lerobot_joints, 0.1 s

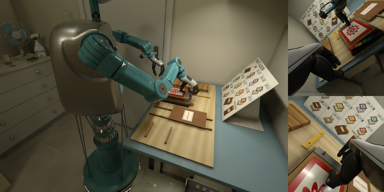R joints 52 0 -53 75 -2 -99 82, 565 -49 62, 2 3 -100, 81 -59 0, 29, tips 15 17 107, 16 77 108, 7 44 72. L joints 70 64 -81 127 48 -55 41, 433 200 112, 0 0 -100, -86 50 0, 16, tips 16 -31 124, 21 -62 125, 4 -62 125. Torso joints 328. Base. Camera 111 -770 540, 18 83 -52, 98 -22 -1
{"right_j1.pos": 52.2, "right_j2.pos": -0.5, "right_j3.pos": -52.8, "right_j4.pos": 75.2, "right_j5.pos": -1.6, "right_j6.pos": -99.1, "right_j7.pos": 81.6, "right_grip.pos": 30, "right_thumb_x.pos": 15.4, "right_thumb_y.pos": 16.6, "right_thumb_z.pos": 107.3, "right_index_x.pos": 16.0, "right_index_y.pos": 77.2, "right_index_z.pos": 107.8, "right_middle_x.pos": 6.5, "right_middle_y.pos": 43.8, "right_middle_z.pos": 72.0, "left_j1.pos": 69.9, "left_j2.pos": 64.3, "left_j3.pos": -81.5, "left_j4.pos": 127.4, "left_j5.pos": 48.3, "left_j6.pos": -54.7, "left_j7.pos": 41.3, "left_grip.pos": 16, "left_thumb_x.pos": 15.7, "left_thumb_y.pos": -31.4, "left_thumb_z.pos": 123.9, "left_index_x.pos": 21.2, "left_index_y.pos": -61.7, "left_index_z.pos": 125.3, "left_middle_x.pos": 4.0, "left_middle_y.pos": -62.1, "left_middle_z.pos": 125.2, "t1.pos": 328.2, "forward.pos": 0.0, "left.pos": 0.0, "turn_left.pos": 0.0}

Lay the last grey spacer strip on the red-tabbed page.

{"right_j1.pos": 52.2, "right_j2.pos": -0.5, "right_j3.pos": -52.8, "right_j4.pos": 75.2, "right_j5.pos": -1.6, "right_j6.pos": -99.1, "right_j7.pos": 81.6, "right_grip.pos": 31, "right_thumb_x.pos": 16.2, "right_thumb_y.pos": 16.7, "right_thumb_z.pos": 107.1, "right_index_x.pos": 16.1, "right_index_y.pos": 77.7, "right_index_z.pos": 108.0, "right_middle_x.pos": 6.6, "right_middle_y.pos": 43.9, "right_middle_z.pos": 73.3, "left_j1.pos": 69.9, "left_j2.pos": 64.3, "left_j3.pos": -81.5, "left_j4.pos": 127.4, "left_j5.pos": 48.3, "left_j6.pos": -54.7, "left_j7.pos": 41.3, "left_grip.pos": 16, "left_thumb_x.pos": 15.6, "left_thumb_y.pos": -30.3, "left_thumb_z.pos": 124.4, "left_index_x.pos": 21.3, "left_index_y.pos": -62.3, "left_index_z.pos": 125.1, "left_middle_x.pos": 4.1, "left_middle_y.pos": -62.1, "left_middle_z.pos": 125.3, "t1.pos": 328.2, "forward.pos": 0.0, "left.pos": 0.0, "turn_left.pos": 0.0}
